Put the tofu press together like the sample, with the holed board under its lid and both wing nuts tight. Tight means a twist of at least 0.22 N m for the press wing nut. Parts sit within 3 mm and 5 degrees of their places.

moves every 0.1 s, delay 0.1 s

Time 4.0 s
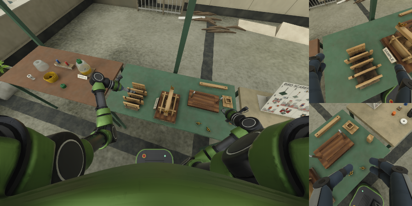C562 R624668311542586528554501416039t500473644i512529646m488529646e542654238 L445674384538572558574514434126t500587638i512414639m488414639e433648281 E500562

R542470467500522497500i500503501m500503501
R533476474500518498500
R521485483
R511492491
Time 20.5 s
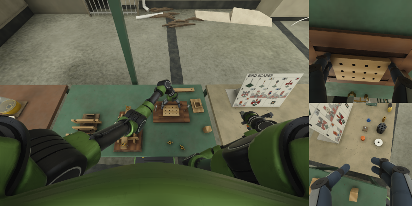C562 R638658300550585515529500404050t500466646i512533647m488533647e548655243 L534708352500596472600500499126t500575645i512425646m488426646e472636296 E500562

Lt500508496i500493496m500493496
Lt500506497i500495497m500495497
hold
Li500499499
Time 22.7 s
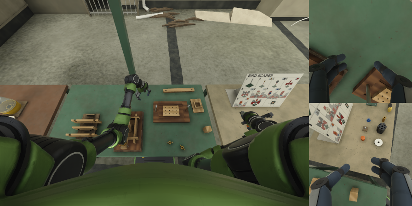C562 R638658300550585515529500404050t500466646i512533647m488533647e548655243 L473697372497600493587506549062t500539646i512459647m488462647e448648283 E500562

L413500494508479509500t500488500i500512500m500512500
L413499489507479509500t500488500i500512500m500512500
L414497485507479509500t500494500i500512500m500505500
L415496480506479509500t500495500i500505500m500505500
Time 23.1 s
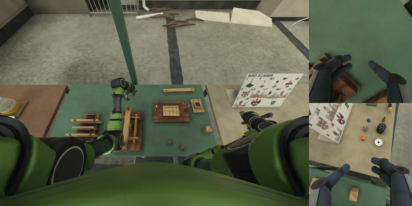C562 R638658300550585515529500404050t500466646i512533647m488533647e548655243 L446697371489599500573508568034t500525646i512472647m488475647e442651275 E500562

L416495475506479509500i500505500m500503500
L418494469506479510500t500495499i500501499m500504499
L420492465506479510500t500499500i500502500m500502500
L423490460505479511500
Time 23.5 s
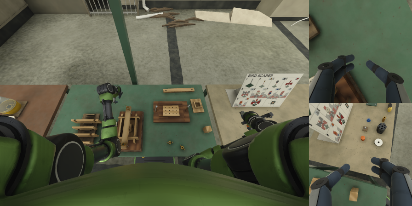C562 R638658300550585515529500404050t500466646i512533647m488533647e549655243 L419695364480598503555509583026t500521645i512478646m488479646e439653266 E500562

L426489456504479511500
L429487451504479511500t500501500i500501500
L432486447504479511500
L436485443503479511500
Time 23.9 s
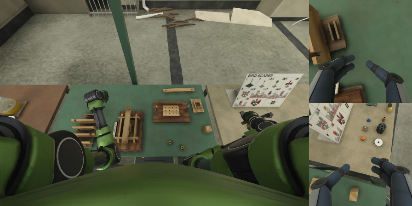C562 R638658300550585515529500404050t500466646i512533647m488533647e549655244 L396692351469595502533509594026t500522646i512479647m488479647e439654257 E500562

L439484440503479512500
L442485439502479512500
L447488441501480511500
L458497452501484509500
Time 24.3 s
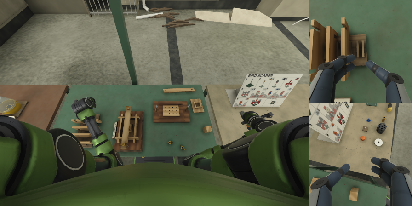C562 R638658300550585515529500404050t500466646i512533647m488533647e549655244 L376687333458591497510508599026t500522645i512479647m488479647e443655248 E500562

L471506465500488507500
L483509479
hold
hold
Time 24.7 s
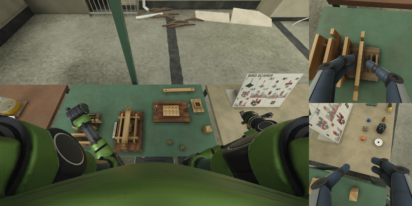C562 R638658300550585515529500404050t500466646i512533647m488533647e549655244 L366688323453588492497507600026t500522645i512479647m488479647e446655244 E500562

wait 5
L501500499
hold
L501500499
hold
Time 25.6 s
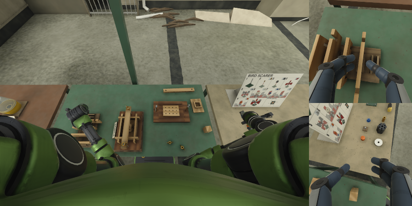C562 R638658300550585515529500404050t500466646i512533647m488533647e549655244 L366689322452587491497508600026t500522645i512479647m488479647e446655243 E500562

hold
L500508499
L500516499
L500523499
L500526499
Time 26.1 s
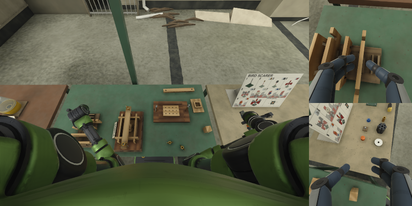C562 R638658300550585515529500404050t500466646i512533647m488533647e549655244 L366692322452587491497508600026t500522645i512479647m488479647e446655243 E500562

L500526499
L500523498
L500516498
hold
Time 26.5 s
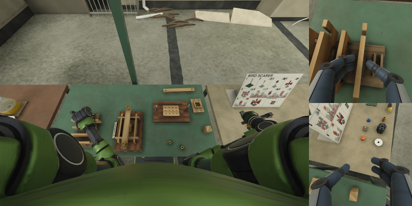C562 R638658300550585515529500404050t500466646i512533647m488533647e549655244 L366699322452588491497508600026t500522645i512479647m488479647e447655242 E500562

hold
hold
hold
Lt500496500i500504500m500504500
Lt500495500i500505500m500505500
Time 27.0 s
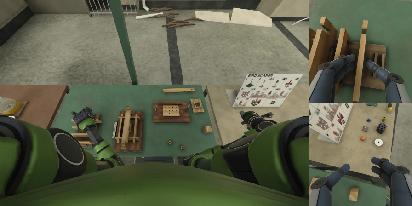C562 R638658300550585515529500404050t500466646i512533647m488533647e549655244 L366701322452587491497508600026t500522645i512479647m488479647e447655242 E500562

Lt500495500i500505500m500505500
Lt500495500i500505500m500505500
Lt500495500i500505500m500505500
Lt500495500i500505500m500505500
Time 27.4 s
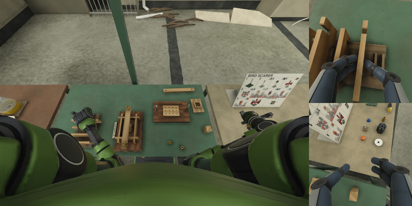C562 R638658300550585515529500404050t500466646i512533647m488533647e549655244 L366701322452587491497508600014t500516646i512484647m488485647e447655242 E500562

Lt500495500i500505500m500506500
Lt500500499i500505500m500501500
Lt500492496i500506497m500507497
Lt500483492i500512495m500513494
Lt500476487i500516491m500518491
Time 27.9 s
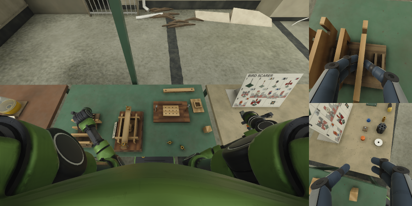C562 R638658300550585515529500404050t500466646i512533647m488533647e549655244 L366701322452587491497508600009t500514645i512488647m488488647e447655242 E500562

Lt500477488i500516492m500517492
Lt500478489i500517492
hold
Lm500518492
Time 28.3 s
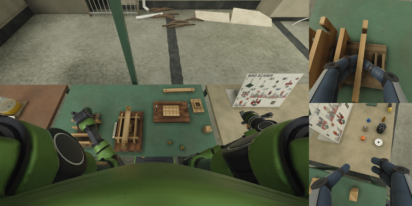C562 R638658300550585515529500404050t500466646i512533647m488533647e549655244 L366701322452588491497508600006t500512644i512488646m488489646e447655242 E500562

hold
L500497500
L500486500
L500471500
L501450500501501499500
L504433501
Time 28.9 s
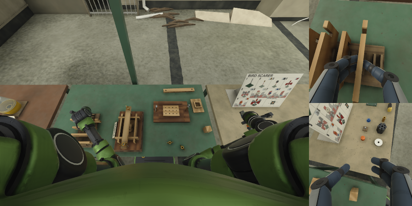C562 R638658300551585515529500404050t500466646i512533647m488533647e549655244 L366696322452588492497508600006t500512644i512488646m488489646e447655242 E500562

L509422505500504500500
L517419510500507500500
L532429519499513500500
L546443527499519499500
